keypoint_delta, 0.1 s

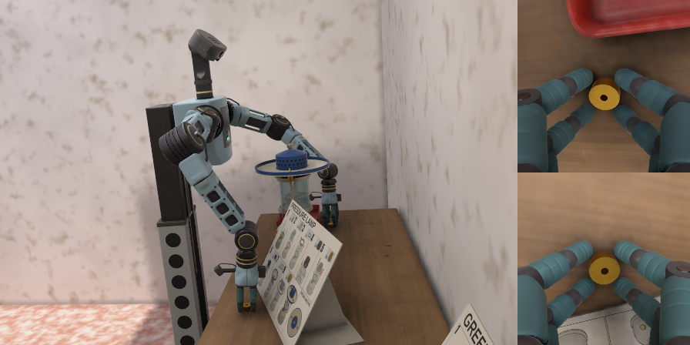R -97 653 1228, -10 99 12, -2 -12 99, 17, tips 19 -17 131, 19 17 131, -19 17 131, -19 -17 131. L 246 653 1865, -1 99 -15, 31 15 94, 17, tips 19 17 131, 19 -17 131, -19 -17 131, -19 17 131. Base. Camera 1414, -2 21 98, 100 9 0

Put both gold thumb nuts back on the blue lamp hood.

R500501500501501496501500505t500500500i500501500m500501500r500500500 L499502501501499499501500499t500500500i500500500m500500500r500500500 B500500500
